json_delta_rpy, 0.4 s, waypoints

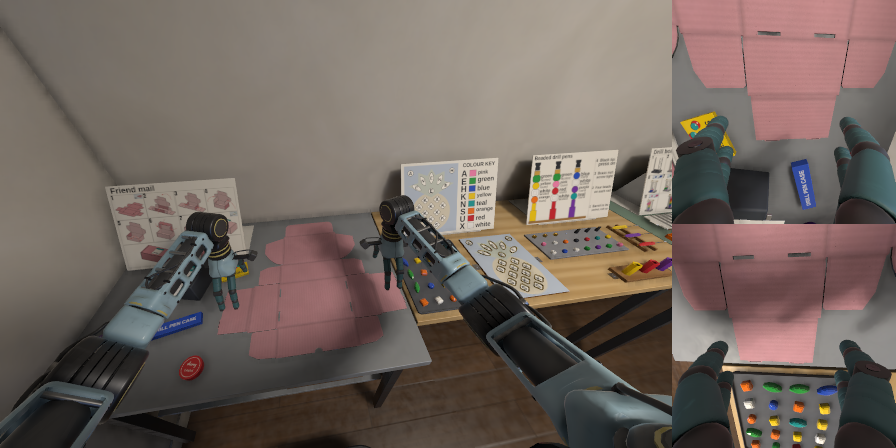R 555 -237 870, -9 0 -100, 100 -1 -9, 112, tips 19 -66 131, 19 66 131, -19 66 131, -19 -66 131. L 559 230 870, -9 0 -100, -100 0 9, 112, tips 19 66 131, 19 -66 131, -19 -66 131, -19 66 131. Base. Camera 138 -12 1445, 75 -11 -66, -15 -99 0

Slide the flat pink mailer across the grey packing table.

{"right": {"position": {"x": -0.9, "y": 0.3, "z": -55.0}, "rotation": {"roll": 0.0, "pitch": 0.1, "yaw": 0.0}, "thumb": {"thumb_x": 0.0, "thumb_y": 0.2, "thumb_z": 0.1}, "index": {"index_x": 0.0, "index_y": -0.3, "index_z": 0.1}, "middle": {"middle_x": 0.0, "middle_y": -0.3, "middle_z": 0.1}, "ring": {"ring_x": 0.0, "ring_y": 0.4, "ring_z": 0.1}}, "left": {"position": {"x": -2.0, "y": 0.3, "z": -55.1}, "rotation": {"roll": 0.0, "pitch": 0.1, "yaw": -0.5}, "thumb": {"thumb_x": 0.0, "thumb_y": 0.1, "thumb_z": -0.1}, "ring": {"ring_x": 0.0, "ring_y": 0.2, "ring_z": -0.1}}, "base": {"forward": -0.2, "left": 0.2, "turn_left": 0.0}}
